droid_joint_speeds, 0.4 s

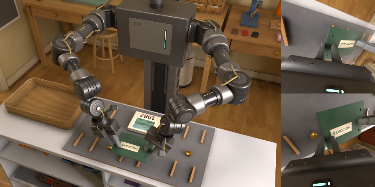R joints 93 7 -103 69 -56 17 -22, 610 14 71, 1 41 -91, 0 91 41, 21. L joints 88 32 -92 84 -67 13 -36, 590 163 71, 0 -41 -91, 0 -91 41, 21. Torso joints 716. Base. Camera 1309 403 1053, -70 -27 -66, -35 94 -1

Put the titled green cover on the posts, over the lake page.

[-0.06, 0.27, 0.20, 1.05, -0.08, -0.53, 0.61, 0.82, -0.07, 0.35, 0.09, 1.04, 0.04, -0.31, 0.62, 0.82, -0.002, 0.000, 0.000, 0.000]
